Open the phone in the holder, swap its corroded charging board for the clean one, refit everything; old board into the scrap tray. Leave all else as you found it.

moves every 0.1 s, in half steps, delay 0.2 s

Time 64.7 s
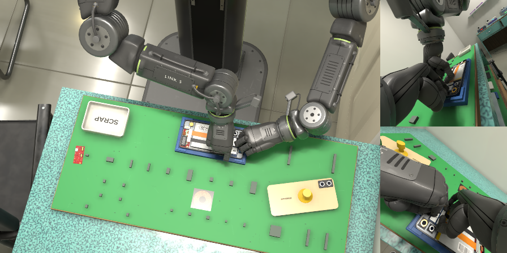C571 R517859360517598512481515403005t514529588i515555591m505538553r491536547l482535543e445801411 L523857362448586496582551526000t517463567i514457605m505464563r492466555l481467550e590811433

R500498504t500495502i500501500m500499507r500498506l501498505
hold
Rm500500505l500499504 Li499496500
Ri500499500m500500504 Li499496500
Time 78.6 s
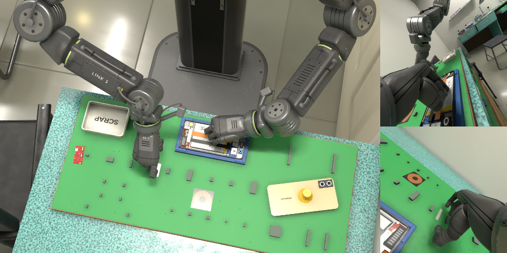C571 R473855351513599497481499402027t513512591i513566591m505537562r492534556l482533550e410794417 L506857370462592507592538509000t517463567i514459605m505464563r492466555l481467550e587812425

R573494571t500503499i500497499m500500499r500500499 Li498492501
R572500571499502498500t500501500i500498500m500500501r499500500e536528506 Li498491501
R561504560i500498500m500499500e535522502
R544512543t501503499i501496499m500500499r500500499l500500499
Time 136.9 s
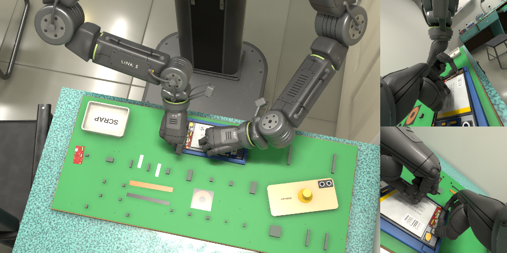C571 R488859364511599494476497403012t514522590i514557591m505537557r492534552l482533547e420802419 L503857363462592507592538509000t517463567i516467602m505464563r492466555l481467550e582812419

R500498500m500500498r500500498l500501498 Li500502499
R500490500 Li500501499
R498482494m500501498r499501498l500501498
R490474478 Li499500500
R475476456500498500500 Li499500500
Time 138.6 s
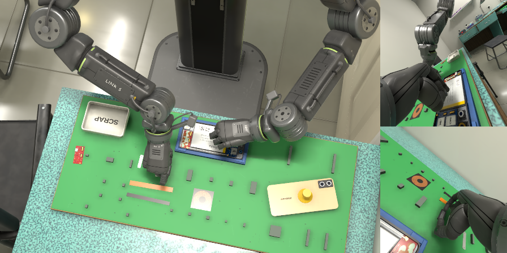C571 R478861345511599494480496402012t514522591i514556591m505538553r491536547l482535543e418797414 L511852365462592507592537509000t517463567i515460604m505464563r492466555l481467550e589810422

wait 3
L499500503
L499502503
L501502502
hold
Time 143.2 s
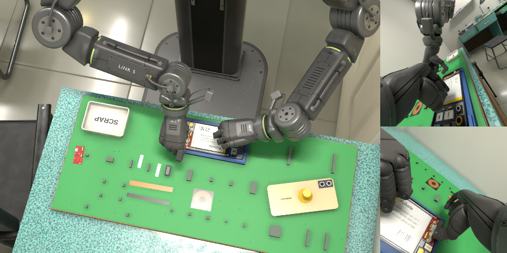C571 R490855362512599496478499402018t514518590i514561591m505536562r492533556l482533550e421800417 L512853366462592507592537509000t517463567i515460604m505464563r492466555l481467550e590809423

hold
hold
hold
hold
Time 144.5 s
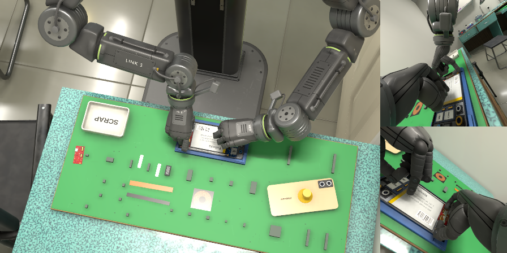C571 R492860367513599497477500403018t514518590i514561591m505536562r492533556l482533550e421803419 L512853366462592507592537509000t517463567i515460604m505464563r492466555l481467550e590809423

hold
Rt500504501i500495500
hold
Rt500504500i500495500
Rt499500500i500499500
Rt499502499i500497499r500500499l500500499
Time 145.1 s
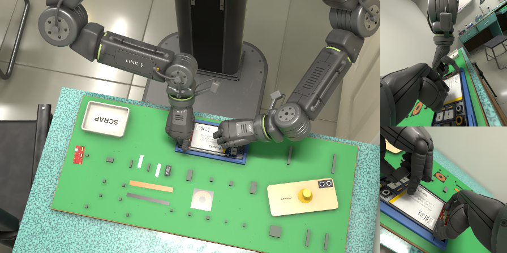C571 R492860367513599497477500403014t515520591i514558592m505536562r492533556l482533550e421803419 L512853366462592507592537509000t517463567i515460604m505464563r492466555l481467550e590809423

Rt500504498i501495498m500500498r500500498l500500498
Rt500506498i501493497m500500497r500500497l501500498
Rl501500498
Rt500507498i501492497m500500497r500500498l501501498
Rm500500497r500500498l500500498
Rr500500498l500500498
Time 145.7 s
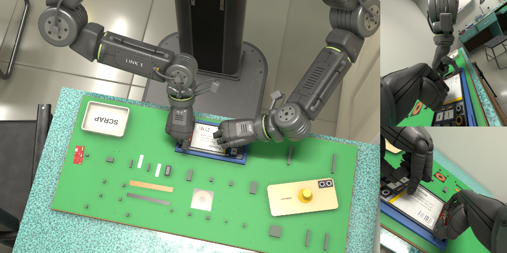C571 R492860367513599497477500403014t515520591i514558592m505536559r492533553l482533548e421803419 L512853366462592507592537509000t517463567i515460604m505464563r492466555l481467550e590809423

Rm500500497r500500498l500500498
Rr500500498
Rm500500497r500500498l500501498
Rm500501498r500501498
Rl500501498
Rm500501499r500501499
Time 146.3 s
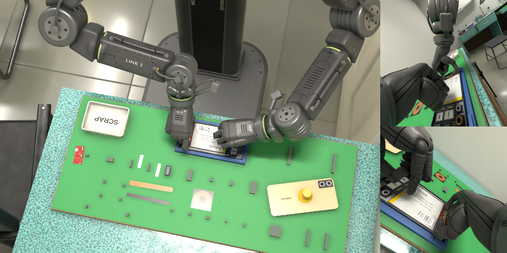C571 R492860367513599497477500403015t515520591i514558592m506537554r492534549l482535544e421803419 L512853366462592507592537509000t517463567i515460604m505464563r492466555l481467550e590809423

Rm500501499r500501499
hold
Rr500501499
hold
Rr499501499
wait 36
R498498501504500499500
R500498500509500496500
R500496500513500495500
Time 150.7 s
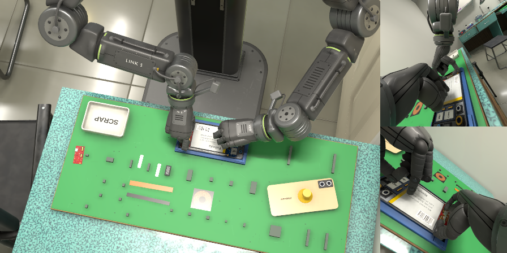C571 R492860367513599498477501403015t515520591i514558592m505538552r491536547l482535543e421803419 L512853366462592507592537509000t517463567i515460604m505464563r492466555l481467550e590809423

R500494500514498497500
R498494501514498497500
R500496500514500497500
hold
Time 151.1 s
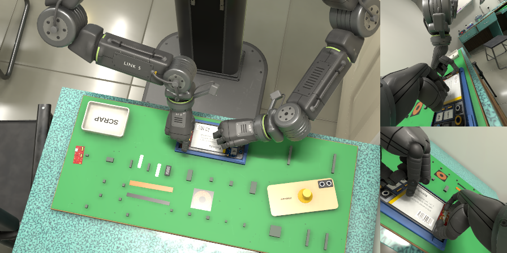C571 R492859367515599505478509403015t515520591i514557592m505538552r491536547l482535543e421802418 L512853365462592507592537509000t517463567i515460604m505464563r492466555l481467550e590809423

R499498503506500498500
R499498503
hold
hold
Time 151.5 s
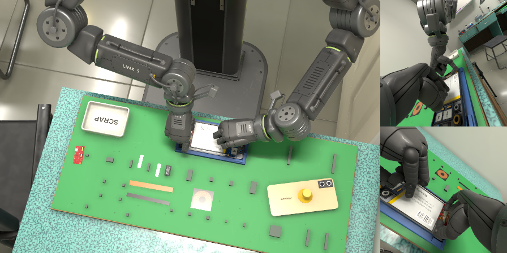C571 R492859367516598510478513403015t515520591i514557592m505538552r491536547l482535543e421802418 L512853366462592507592537509000t517463567i515460604m505464563r492466555l481467550e590809423

R500500504
R501500508
R500500511
R500498513e499496496
R500494511
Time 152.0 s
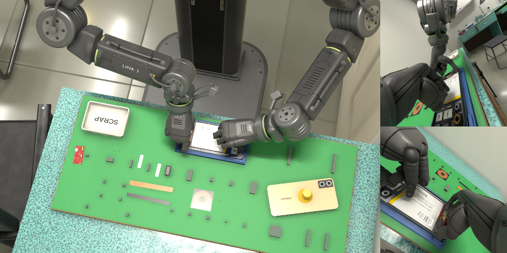C571 R492859367516598510478513403015t515520591i514557592m505538552r491536547l482535543e421802418 L512853365462592507592537509000t517463567i515460604m505464563r492466555l481467550e590809423

R501488508
R500480504
R499476503
R499480503
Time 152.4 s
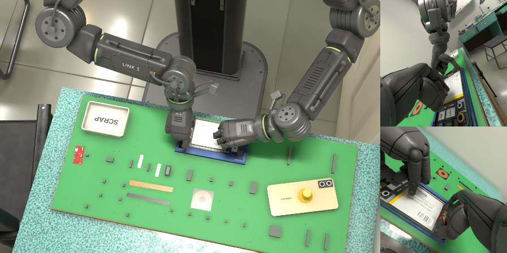C571 R492858369516598510478513403015t515520591i514557592m505538552r491536547l482535543e421801418 L512853365462592507592537509000t517463567i515460604m505464563r492466555l481467550e590809423

hold
Rt500504499i500497500
Rt500497502i500502503m500499510r501498509l501498507
Rt499497502i499503503
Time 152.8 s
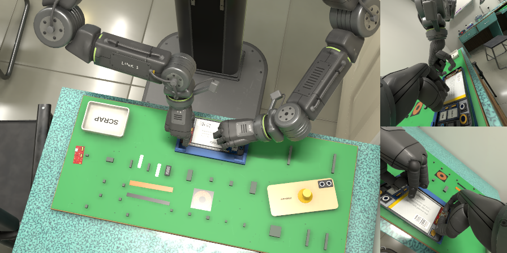C571 R492855369516598510478513403005t515527589i515550589m505538552r491536547l482535543e420800417 L512853366462592507592537509000t517463567i515460604m505464563r492466555l481467550e590809423

Rt500499501i500500501m500499508r500499507
Rt500499500i499503500r500500502l500499502
R502498499494500500500t500494500i499508500l500500501 L488502509
R507498495484500504500 L473508519
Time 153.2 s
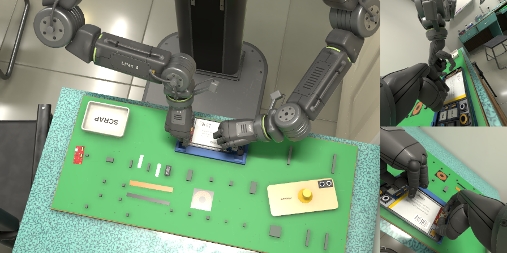C571 R492855369516598510478513403006t515526590i515551591m506536562r492534555l482533550e420800417 L512853365462592507592537509000t517463567i515460604m505464563r492466555l481467550e590809423

R510498492481500505500 L470516522
R510498492479500506500 L478522517
R507498495484500504500 L490520508
L497512503
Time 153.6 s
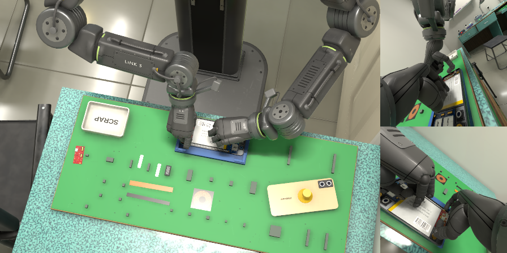C571 R493855367514599502478505403016t514519590i514559591m506536562r492534555l482533550e421801417 L508854368462592507592537509000t517463567i515460604m505464563r492466555l481467550e589810423

Li499497501
R498498501
hold
hold
Li500498501
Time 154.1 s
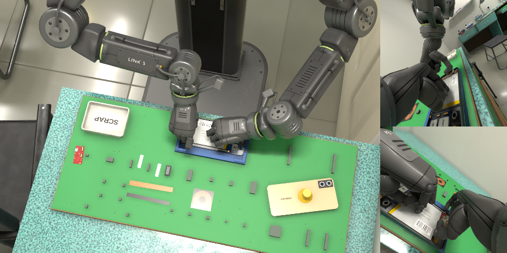C571 R494855367513599497478500402016t514519590i514560592m506536562r492534555l482533550e422802418 L508856368462592507592538509000t517463567i514460604m505464563r492466555l481467550e587811424

L499504503
R496500501 Li500499500
Li500501500
hold
hold
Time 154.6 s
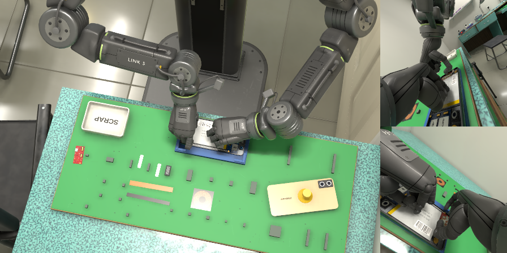C571 R494855366513599497478500402016t514519590i514560592m506536562r492534555l482533550e422802418 L508856368462592507592538509000t517463567i515460604m505464563r492466555l481467550e587811424

hold
L498504501i500499500
L499504496
L498504494
L497504493i499500500
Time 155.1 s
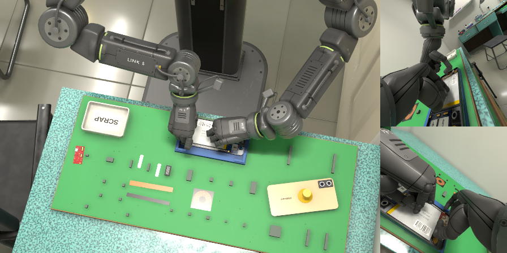C571 R494855366513599497478500403016t514519590i514560592m506536562r492534555l482533550e422802418 L508856368462592507592538509000t517463567i515461604m505464563r492466555l481467550e587811424

L497504493
L497504493
L497504493
L497504493i500501499
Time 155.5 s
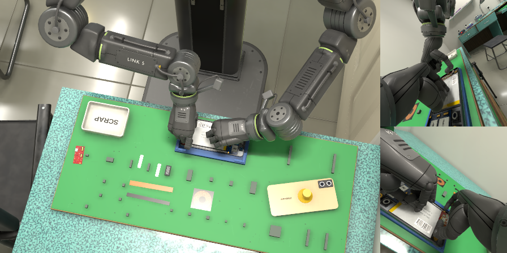C571 R494855367513599497478500403016t514519590i514560592m506536562r492534555l482533550e422802418 L507856367462592507592538509000t517463567i515461604m505464563r492466555l481467550e586811423

L498504494
L498504494
L499506496
hold
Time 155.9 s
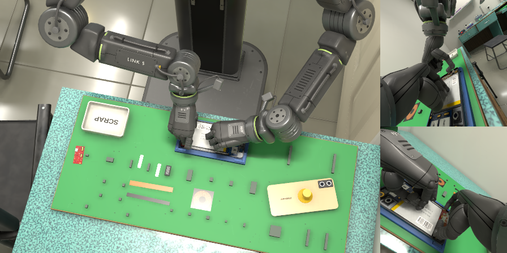C571 R494855367513599497478500403016t514519590i514560592m506536562r492534555l482533550e422802418 L507856366462592507592538509000t517463567i515461603m505464563r492466555l481467550e586812422

Li500502500
L500506500i500501500
Li501504499
Li501504498
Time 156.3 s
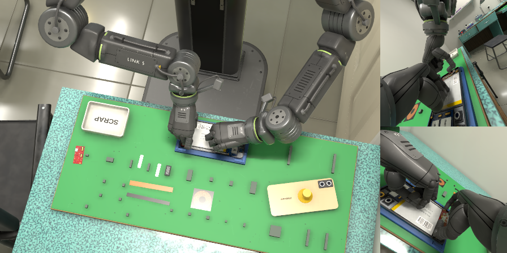C571 R494855367513599497478500402016t514519590i514560592m506536562r492534555l482533550e422802418 L507856365462592507592538509000t517463567i515462603m505464563r492466555l481467550e586812422

hold
hold
L502506499i500504498
L501506497
Li501505498
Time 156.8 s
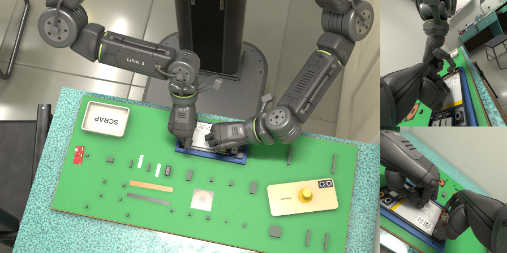C571 R493855367513599497478500403016t514519590i514560592m506536562r492534555l482533550e422802418 L507856365462592507592538509000t517463567i515463603m505464563r492466555l481467550e585812422

R500500500 L500506496
hold
L499506498i500503498
Li499501499
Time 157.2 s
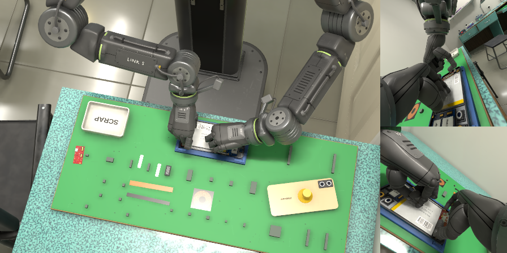C571 R494855366513599497478500403016t514519590i514560592m506536562r492534555l482533550e422802418 L507856364462592507592538509000t517463567i516466602m505464563r492466555l481467550e585812421

L499506498
Li500501500
hold
hold
hold
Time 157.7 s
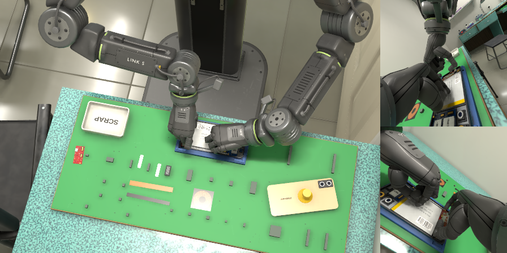C571 R494855366513599497478500402016t514519590i514560592m506536562r492534555l482533550e422802418 L507856364462592507592538509000t517463567i516467601m505464563r492466555l481467550e585812421

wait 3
L500504500i499498501
Li499497501
L499504498i499496501
hold
Li499496502
hold
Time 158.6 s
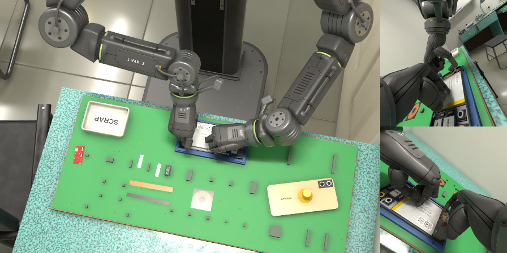C571 R494855366513599497478500403016t514519590i514560592m506536562r492534555l482533550e422802418 L507856364462592507592538509000t517463567i516467601m505464563r492466555l481467550e585812420

hold
hold
L497500499i499497501
Li499497501
